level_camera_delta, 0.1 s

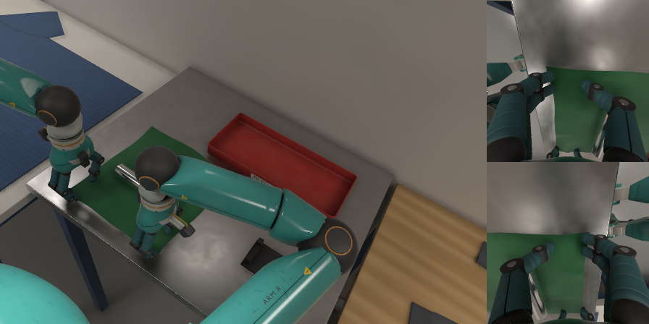R -68 709 375, -1 100 0, -55 0 -83, 39, tips 0 -29 145, 12 27 146, -12 27 146. L -254 709 493, 0 100 0, 56 0 83, 38, tips 0 29 145, 12 -26 146, -12 -26 146. Base. Camera 725, 12 75 65, 99 -15 0

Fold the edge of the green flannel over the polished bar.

R501508501499500500494t500503501i500496501m500496501 L500503501500500500494t500496500i500503501m500503500 B500500500
